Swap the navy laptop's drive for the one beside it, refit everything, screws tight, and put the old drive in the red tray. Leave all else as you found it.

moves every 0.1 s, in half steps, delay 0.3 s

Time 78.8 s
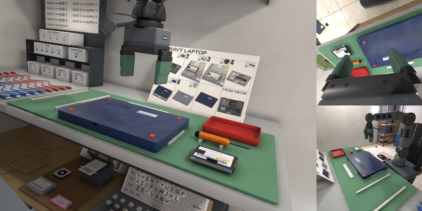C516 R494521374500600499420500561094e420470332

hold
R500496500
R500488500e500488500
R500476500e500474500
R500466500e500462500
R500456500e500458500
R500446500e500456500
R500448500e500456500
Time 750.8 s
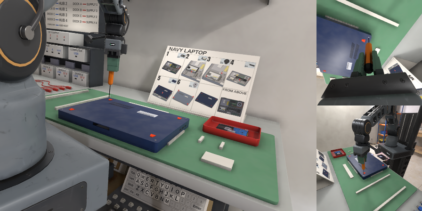C516 R461529455500600500474500597018e454453375

R494506506499376498500
R493506504499376498500
R492506502500376500500
R490506499500376500500
R492506498500376500500
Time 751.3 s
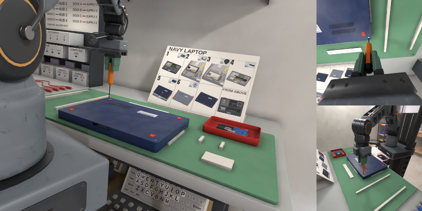C516 R459529457500600500402500519018e453455376

R493506495502376499500
R494506494500376500500
R496506493499378498500
R498506492500378500500
R499506489502376499500
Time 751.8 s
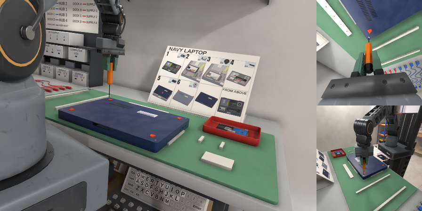C516 R457529456500600500441500419018e452454375

R501506490500376500500
R504506491499376498500
R507506492499376498500
R508506493500376500500
R509506495500384500500
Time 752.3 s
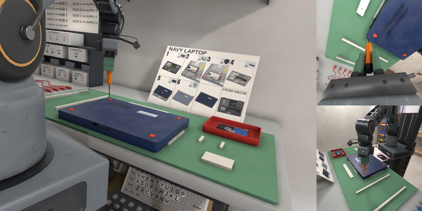C516 R457529453500600500546500411018e452452373

R505506497500426500500
hold
hold
R501506502500500500500
hold
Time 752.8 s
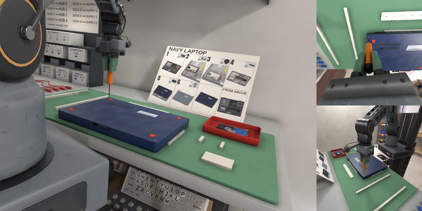C516 R458529452500600500595500469018e453451373

R500504500
R500500500
R500494500500508500500
R497494502500550500500
R495496503500596500500
R494500506500618500500
R496500509500622500500
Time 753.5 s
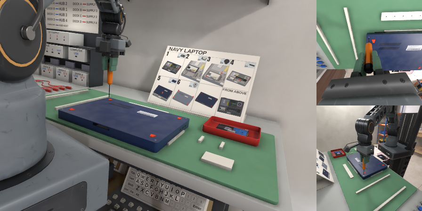C516 R458528452500600500590500457018e453451372

R496500509500622500500
R498500508500622500500
R500500509500624500500
R503498510501624502500
R505500509501624502500
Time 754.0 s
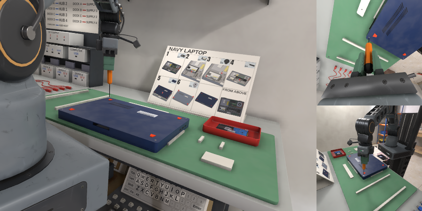C516 R457528454501600500503500400018e452452374

R506500506498622501500
R507500505498622501500
R509500504500622500500
R510500501500624500500
R511500499500624500500
